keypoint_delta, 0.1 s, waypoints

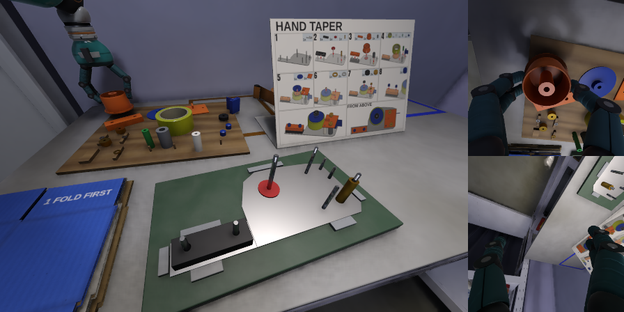R 331 -22 6, 26 94 22, -66 0 75, 126, tips 0 -75 146, 12 74 147, -12 74 147. L -394 177 518, 1 100 0, 95 -1 30, 67, tips 0 44 145, 12 -40 146, -12 -40 147. Base. Head 28 40. Camera 254, 0 64 77, 100 0 0

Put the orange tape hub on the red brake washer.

R500500499500501501498500500 L514472489486500496514500505t500482498i500515498m500514498 B500500500 E500500
